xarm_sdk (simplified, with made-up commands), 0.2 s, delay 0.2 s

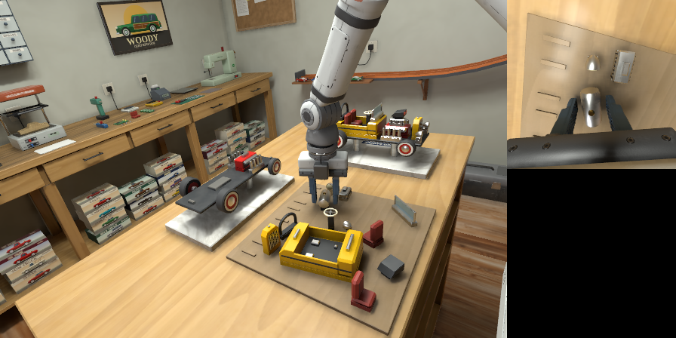R 525 -172 33, 0 0 -100, -94 -35 0, 41. Camera 213 403 451, 62 -66 -43, -77 -62 -15
arm.set_servo_cartesian([525.3, -171.7, 33.3, -179.8, 0.0, -69.7])
arm.set_gripper_position(318)

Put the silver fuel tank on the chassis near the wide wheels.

arm.set_servo_cartesian([525.5, -171.8, 33.2, -179.7, 0.0, -69.7])
arm.set_gripper_position(18)
